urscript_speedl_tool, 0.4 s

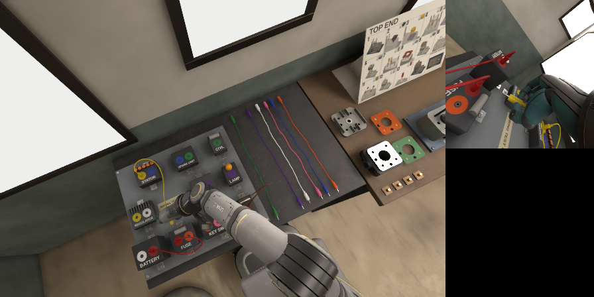R -224 795 67, -22 98 1, -93 -21 -29, 2, tips 15 28 90, 16 48 92, 6 37 54. Base. Camera 901, -6 93 36, 100 6 0

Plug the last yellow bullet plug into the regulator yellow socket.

speedl(in_tool([-0.046, 0.137, 0.037, -0.28, -0.79, -0.63]), a=5)
rq_move(255)
set_thumb([0.002, -0.001, 0.000])
set_index([0.000, -0.002, -0.002])
set_middle([0.000, 0.000, 0.000])
set_base([0.000, 0.000, 0.000])
